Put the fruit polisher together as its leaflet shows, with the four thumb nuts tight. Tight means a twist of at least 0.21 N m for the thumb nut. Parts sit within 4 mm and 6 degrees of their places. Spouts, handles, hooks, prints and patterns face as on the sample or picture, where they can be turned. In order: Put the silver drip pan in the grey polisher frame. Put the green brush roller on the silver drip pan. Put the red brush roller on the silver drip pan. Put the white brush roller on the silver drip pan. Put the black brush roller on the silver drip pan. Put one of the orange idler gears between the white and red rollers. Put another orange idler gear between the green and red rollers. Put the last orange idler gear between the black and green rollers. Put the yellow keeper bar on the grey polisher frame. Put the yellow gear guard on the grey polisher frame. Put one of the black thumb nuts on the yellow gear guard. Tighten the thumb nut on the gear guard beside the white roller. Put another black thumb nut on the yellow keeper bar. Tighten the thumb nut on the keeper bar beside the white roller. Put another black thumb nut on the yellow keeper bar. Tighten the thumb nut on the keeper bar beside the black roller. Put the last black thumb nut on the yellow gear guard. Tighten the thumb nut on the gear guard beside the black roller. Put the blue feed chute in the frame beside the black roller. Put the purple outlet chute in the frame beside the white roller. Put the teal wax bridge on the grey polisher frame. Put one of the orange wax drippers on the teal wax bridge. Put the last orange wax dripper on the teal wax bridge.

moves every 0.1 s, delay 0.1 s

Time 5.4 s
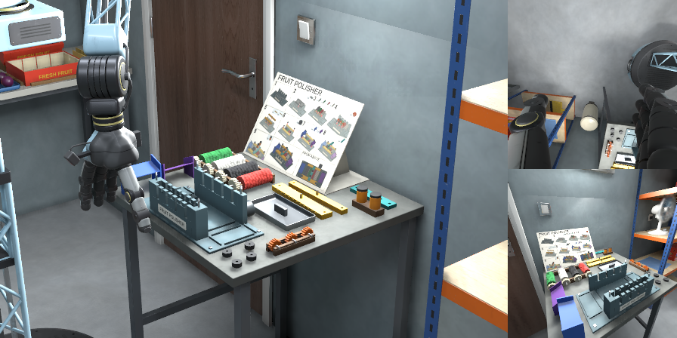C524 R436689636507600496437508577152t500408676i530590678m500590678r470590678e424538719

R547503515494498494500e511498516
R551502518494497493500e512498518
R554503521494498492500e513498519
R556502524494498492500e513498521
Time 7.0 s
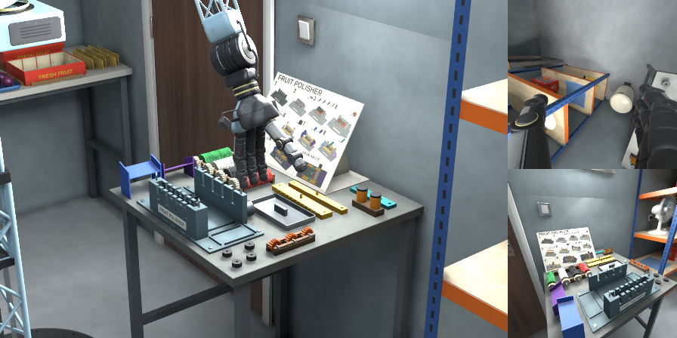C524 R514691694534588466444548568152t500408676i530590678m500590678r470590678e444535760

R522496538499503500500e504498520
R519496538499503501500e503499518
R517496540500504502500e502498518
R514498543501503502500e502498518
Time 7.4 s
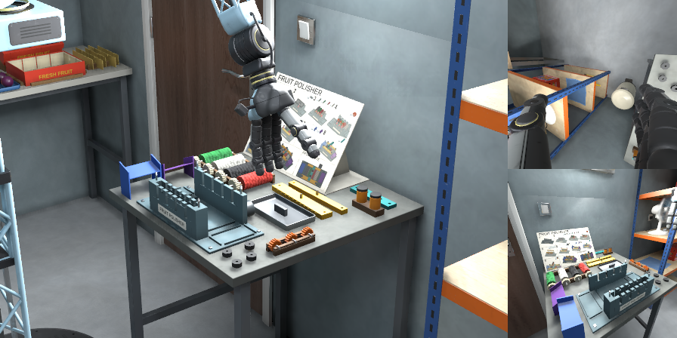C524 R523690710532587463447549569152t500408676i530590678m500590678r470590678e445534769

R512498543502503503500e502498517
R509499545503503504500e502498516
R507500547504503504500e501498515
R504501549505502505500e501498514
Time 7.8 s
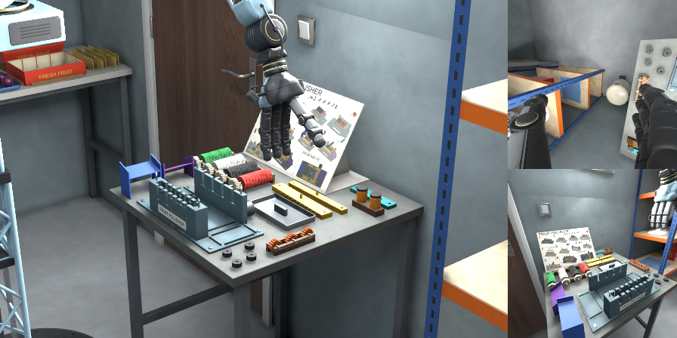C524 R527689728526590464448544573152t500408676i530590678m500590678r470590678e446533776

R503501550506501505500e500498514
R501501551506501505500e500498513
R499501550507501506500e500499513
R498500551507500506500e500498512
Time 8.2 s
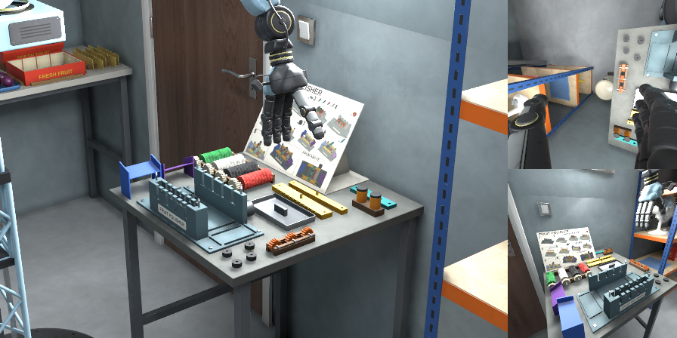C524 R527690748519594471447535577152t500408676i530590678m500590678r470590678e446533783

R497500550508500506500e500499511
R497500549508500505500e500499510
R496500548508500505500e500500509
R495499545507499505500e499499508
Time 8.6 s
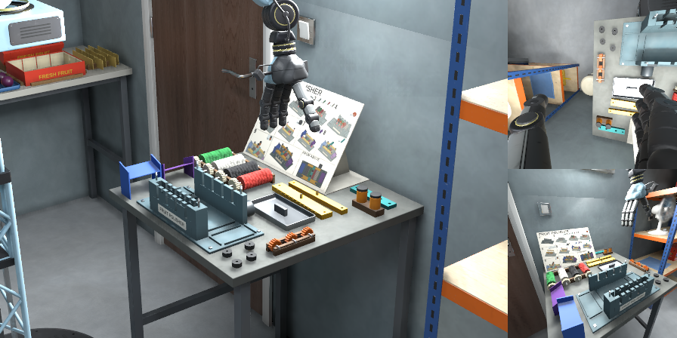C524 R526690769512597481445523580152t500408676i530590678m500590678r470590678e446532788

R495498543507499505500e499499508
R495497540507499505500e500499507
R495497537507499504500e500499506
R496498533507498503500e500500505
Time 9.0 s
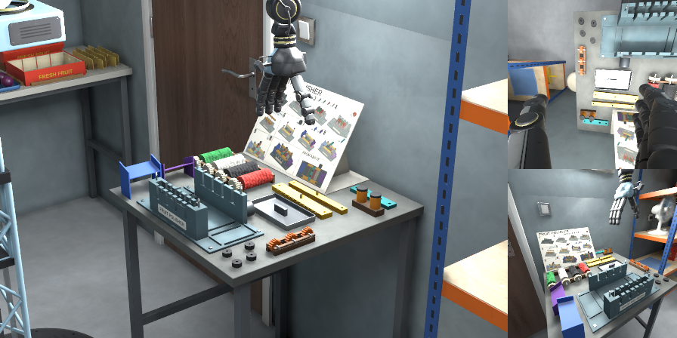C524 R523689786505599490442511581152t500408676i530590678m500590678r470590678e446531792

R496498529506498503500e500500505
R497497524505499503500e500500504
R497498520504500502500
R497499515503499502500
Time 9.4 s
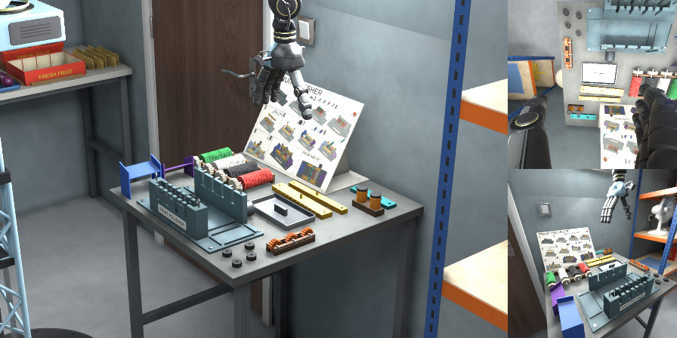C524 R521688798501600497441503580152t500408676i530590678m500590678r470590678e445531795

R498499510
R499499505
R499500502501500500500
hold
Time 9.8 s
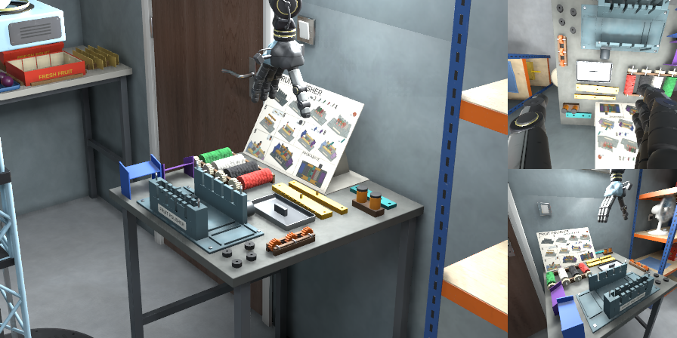C524 R521688802500600499440501580152t500408676i530590678m500590678r470590678e445531795

hold
hold
hold
R500499501
R500499501
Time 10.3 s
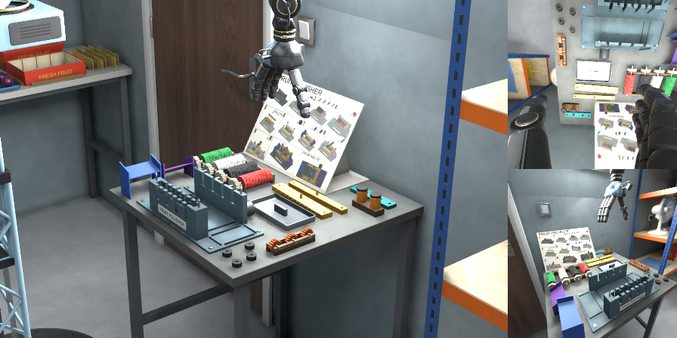C524 R521688802500600500440500580152t500408676i530590678m500590678r470590678e445531795

R500500501 B500500499
B500500498
R500500501 B500500497
R500500502 B500500496
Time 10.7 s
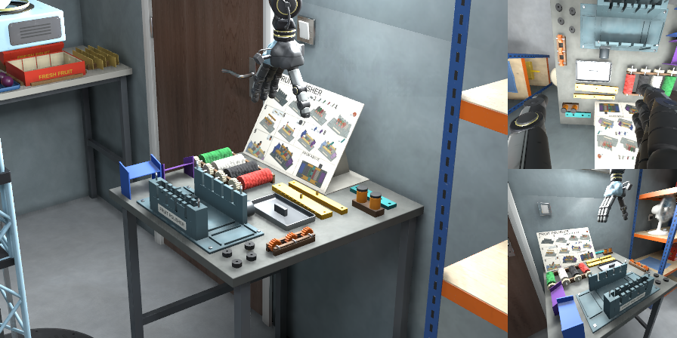C524 R521688802500600500440500580152t500408676i530590678m500590678r470590678e445531795

R499500503 B500500495
R499500504500499500500 B500500495
R499499505 B500500495
R500499507500499500500 B500500494
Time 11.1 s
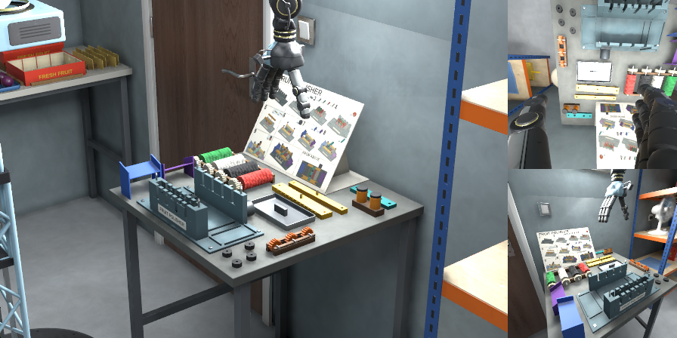C524 R521688800500600500441500580152t500408676i530590678m500590678r470590678e446531794

R499500508500499500500 B500500493
R499500508 B500500493
R499500508500499500500 B500500493
R500500510500498500500 B500500492
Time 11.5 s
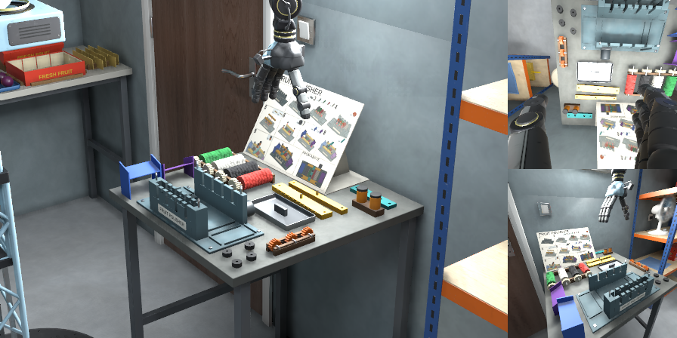C524 R521688800500600500441500581152t500408676i530590678m500590678r470590678e446531793

R499500511 B499500491
R499500511500498500500 B499500490
R499499510 B500500489
R499499512500498500500 B500500489
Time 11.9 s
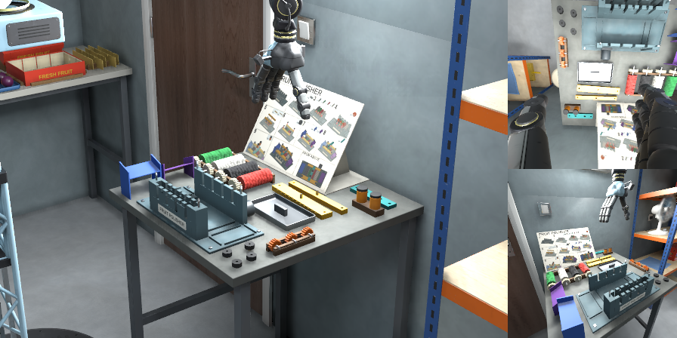C524 R521688799500600500441500581152t500408676i530590678m500590678r470590678e446531792

R499500515500498500500e500500512 B500500489
R499501517500498500500 B500500488
R498500516500498500500 B500500487
R499500515500498500500 B500500487
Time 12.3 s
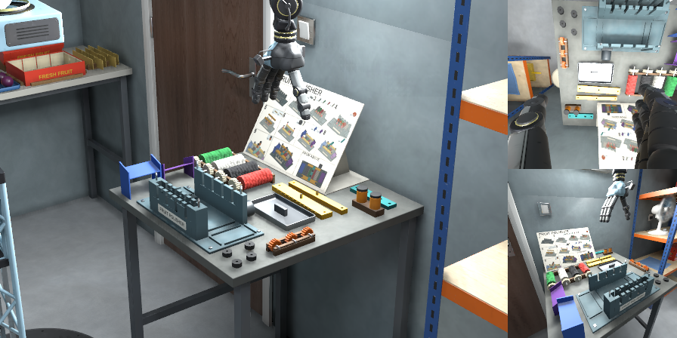C524 R521687798500600500441500581152t500408676i530590678m500590678r470590678e446531793

R499500516500497500500 B500500487
R499499518500497500500 B500500486
R499500519500497500500 B499500485
R498500518500498500500 B499500484
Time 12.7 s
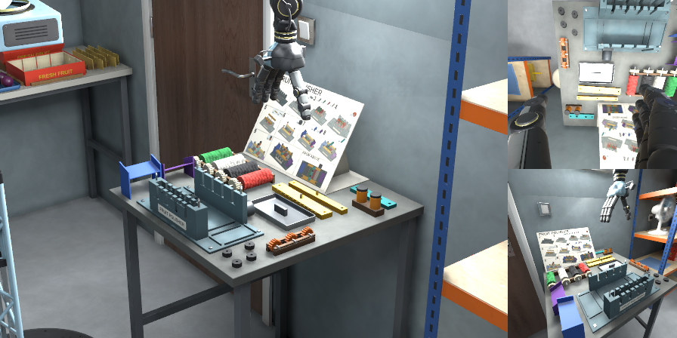C524 R521688797500600500442500581152t500408676i530590678m500590678r470590678e446531791

R498500518500497500500 B500500484
R498499520500497500500 B500500483
R499500523500497500500 B500500483
R499500523500497500500 B499500482
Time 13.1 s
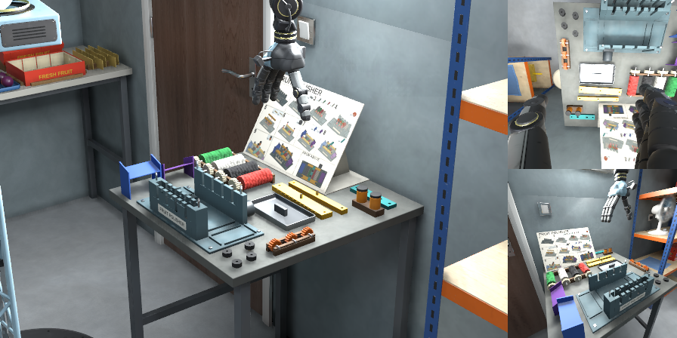C524 R521687796500600500442500581152t500408676i530590678m500590678r470590678e446530790

R499499523500497500500 B500500482
R498500524500496500500 B500500482
R498500525500496500500 B500500482
R498500525500496500500 B499500481
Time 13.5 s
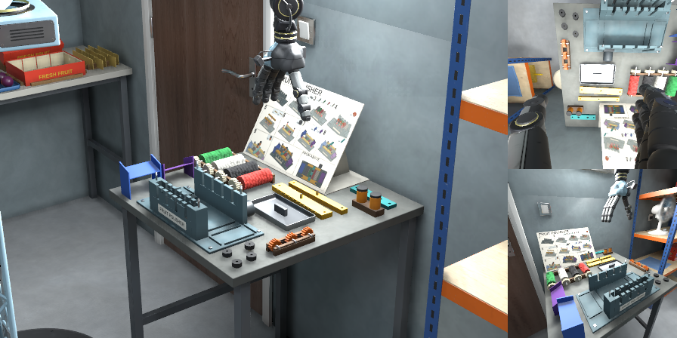C524 R521687796500600500442500582152t500408676i530590678m500590678r470590678e447530789

R498499525500497500500 B499500480
R498500525501497500500 B500500479
R499500526500496500500 B500500479
R499500527500496500500e499500517 B500500479
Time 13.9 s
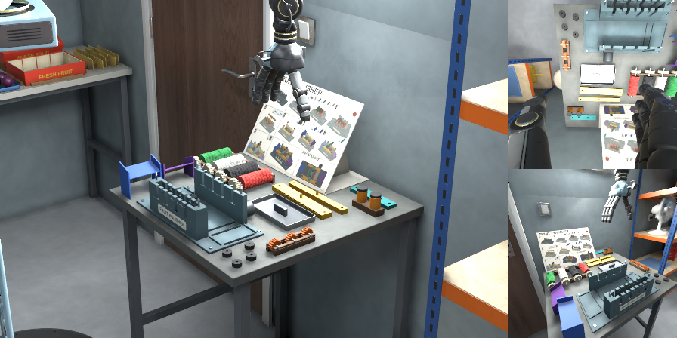C524 R521687795500600500443500582152t500408676i530590678m500590678r470590678e447530787

R498500529500496500500e499500519 B499500479
R497499529500496500500e500500517 B500500478
R498500529500496500500e500500515 B500500477
R499500529500495500500e500500515 B500500477
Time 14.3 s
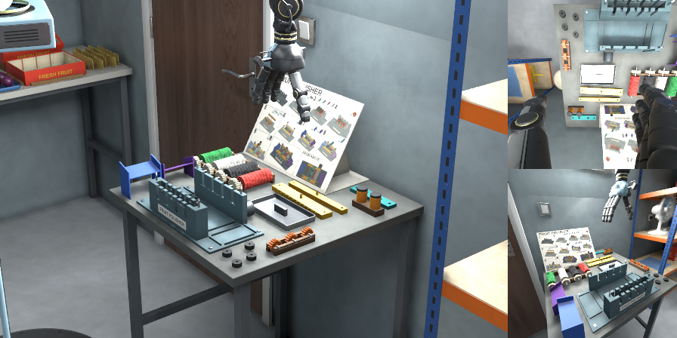C524 R521687795500600500443500582152t500408676i530590678m500590678r470590678e447530787

R499501529500495500500e500501516 B499500477
R498499531500495500500e500500517 B499500477
R497499532500496500500e500500517 B500500476
R498500532501496500500e499500517 B500500476
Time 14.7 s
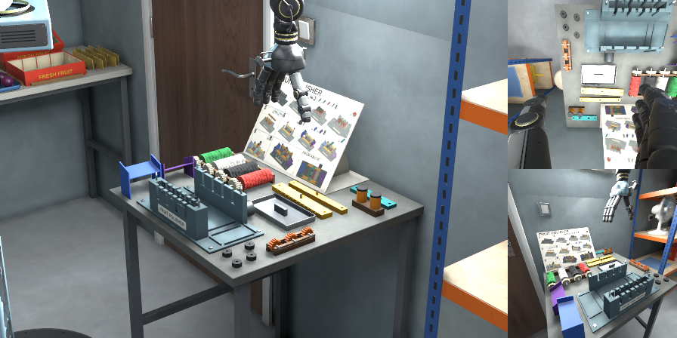C524 R521687794500600500443500582152t500408676i530590678m500590678r470590678e447531785

R499501532501495500500e500501517 B500500475
R498500532500495500500e500500517 B499500475
R498499533500495500500e500499517 B499500475
R498500534500495500500 B499500475
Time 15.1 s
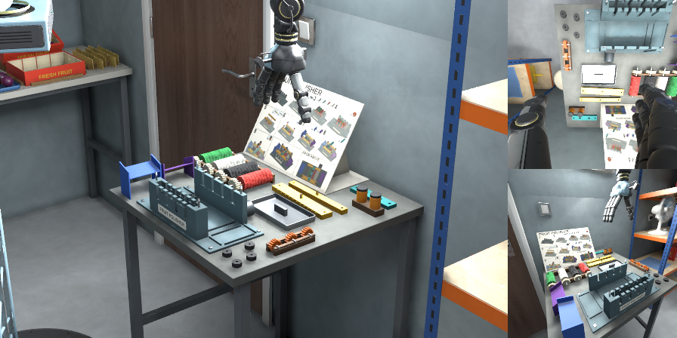C524 R522687793500600500443500582152t500408676i530590678m500590678r470590678e447530784

R498500534500495500500 B500500474
R498500535500495500500 B500500474
R498500534500495500500 B500500474
R498500535500495500500 B499500474
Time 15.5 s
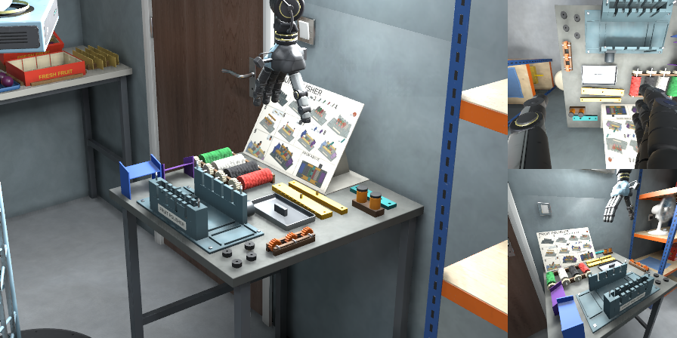C524 R522687793500600500444500583152t500408676i530590678m500590678r470590678e447530782

R497500535500495500500 B499500474
R497500536500495500500 B500500474
R498500536500495500500 B500500473
R499500536500495500500 B500500473
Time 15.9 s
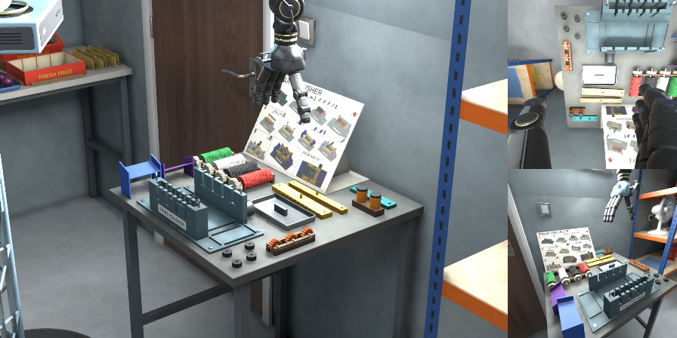C524 R521687792500600500444500583152t500408676i530590678m500590678r470590678e447531781

R498500535501495500500 B499500473
R497499536501495500500 B499500473
R497500536500494500500e499500522 B499500472
R498500537500494500500e500501524 B500500472
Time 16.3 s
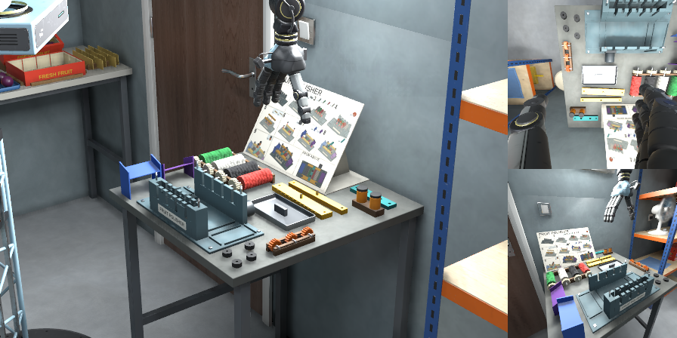C524 R521687792500600500444500583152t500408676i530590678m500590678r470590678e447531779

R498500537500495500500 B500500473
R498500537500495500500 B500500473
R497500537500494500500 B499500473
R498500537500494500500 B499500472
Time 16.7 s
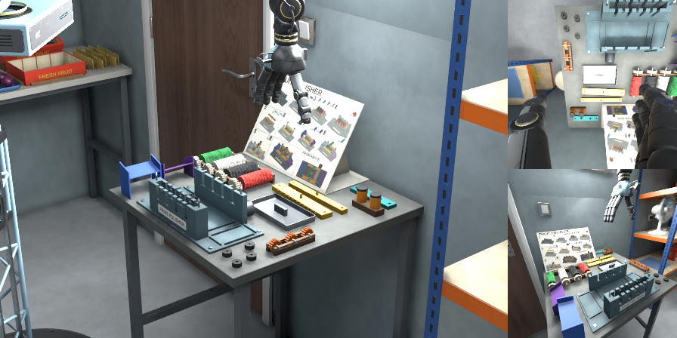C524 R522688792500600500444500583152t500408676i530590678m500590678r470590678e447531779

R498500537500495500500 B499500472
R498500537500495500500 B500500472
R498500538500494500500 B500500473
R498500538500494500500 B500500473
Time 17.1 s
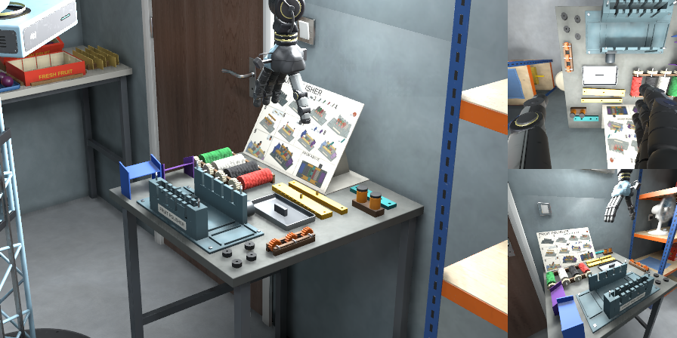C524 R521688791500600500444500583152t500408676i530590678m500590678r470590678e447532777

R498500538501495500500 B500500472
R498499537500495500500 B499500472
R498499536500495500500e500501523 B499500473
R498500538500494500500e500501523 B499500473
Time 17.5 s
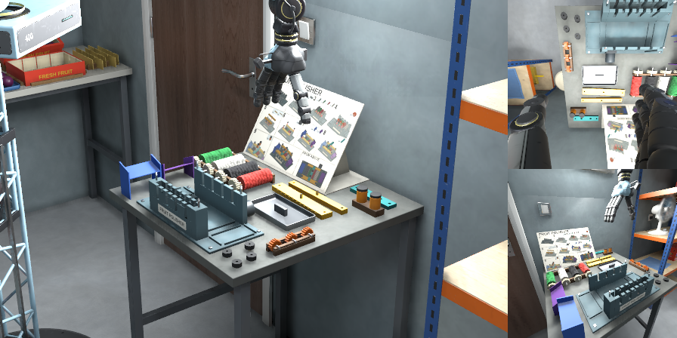C524 R522688791500600500444500583152t500408676i530590678m500590678r470590678e447532775

R498500538500494500500e501501521 B500500473
R499500536500495500500e501501520 B500500473
R498500535500495500500e500501519 B500500473
R498500536501495500500e500501519 B499500473
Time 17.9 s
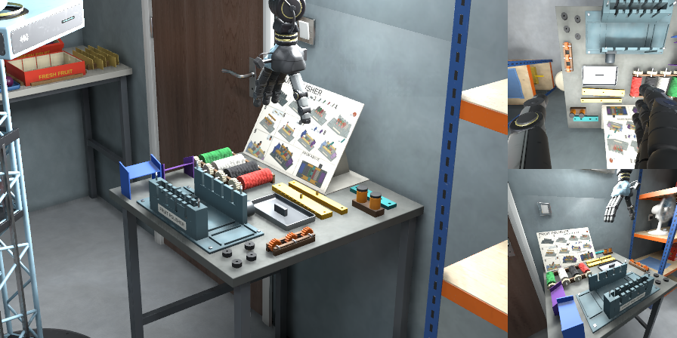C524 R522688792500600500444500583152t500408676i530590678m500590678r470590678e446532775

R498499538501494500500e500501519 B499500474
R498499537500495500500e500500519 B500500474
R497500536500495500500e501501519 B500500474
R498500535500495500500 B500500474
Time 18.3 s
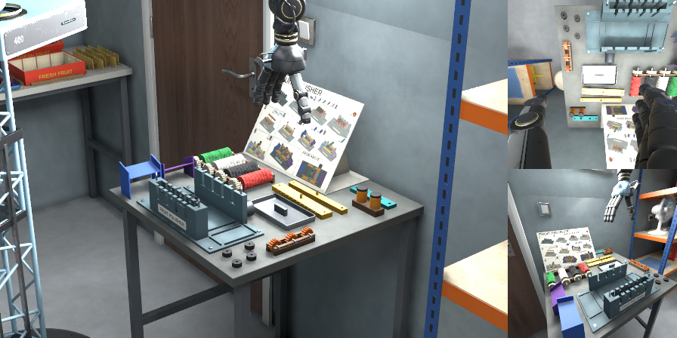C524 R522687792500600500444500583152t500408676i530590678m500590678r470590678e446533774

R498500535500495500500 B499500474
R498499536500495500500 B499500474
R498500534500495500500 B499500475
R498500534500494500500 B500500475
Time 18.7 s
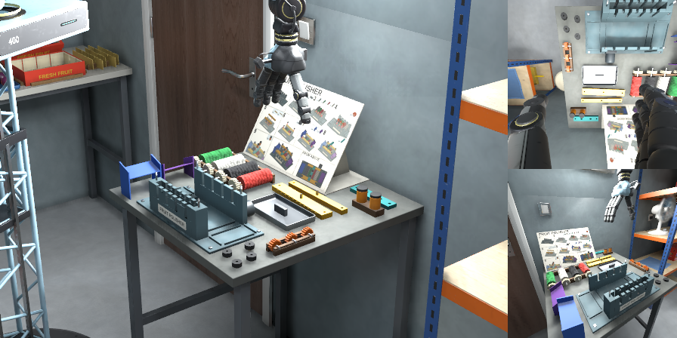C524 R522687792500600500444500583152t500408676i530590678m500590678r470590678e446534773

R498500534500495500500 B500500475
R498500535500495500500 B500500476
R498500534500495500500 B500500476
R498500534501495500500 B500500476
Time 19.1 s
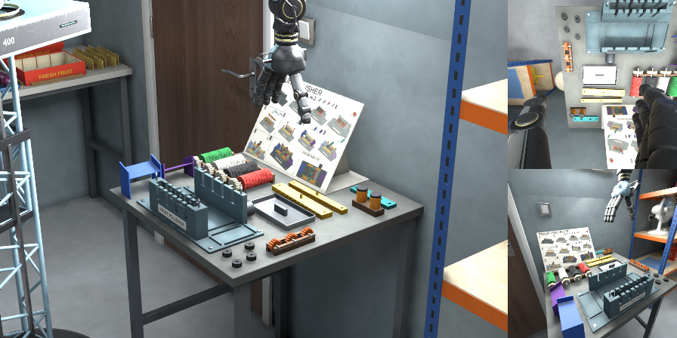C524 R522688792500600500444500583152t500408676i530590678m500590678r470590678e445534771

R498500532501495500500 B499500476
R498500532500495500500 B499500478
R498499532500495500500 B499500478
R498499532500496500500 B500500478
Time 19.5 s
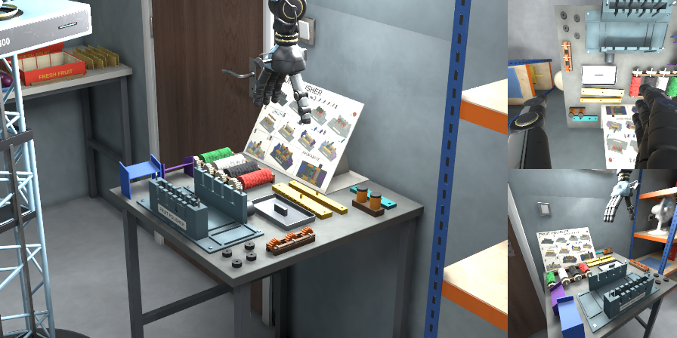C524 R522688792500600500444500583152t500408676i530590678m500590678r470590678e445535770

R498500529500496500500 B500500478
R498500529500496500500e500501520 B500500478
R498500530500496500500 B499500479
R498500530500496500500 B499500479
